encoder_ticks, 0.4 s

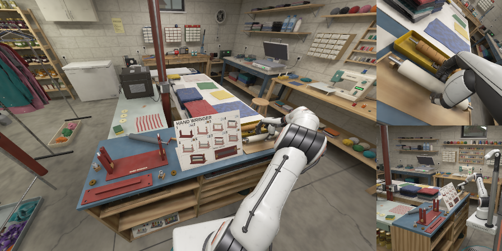R joints 52 46 63 21 65 -94, 608 -505 45, 0 0 -100, 99 11 0, 48, tips 22 31 177, 34 101 178, 9 100 178, -14 57 94, -30 56 85. Torso joints 457. Base. Camera 27 140 676, 77 -12 -62, -16 -99 0
2644,2569,2770,2284,2793,974,48,22,31,177,34,101,178,9,100,178,-14,57,94,-30,56,85,457,0,0,2048

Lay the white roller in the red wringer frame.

2644,2569,2770,2284,2793,974,42,22,32,177,34,96,178,9,98,178,-14,57,94,-30,56,85,457,0,0,2048
